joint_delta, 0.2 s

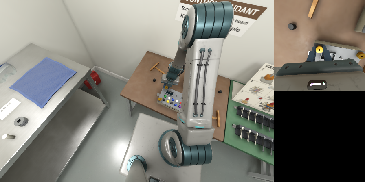R joints -23 40 -10 124 23 17 -15, 460 103 64, 2 0 -100, 15 -99 0, 23. Torso joints 572. Base. Camera -14 172 784, 45 16 -88, 33 -94 0

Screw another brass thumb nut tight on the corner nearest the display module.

R432512420500626531672494 B500500500
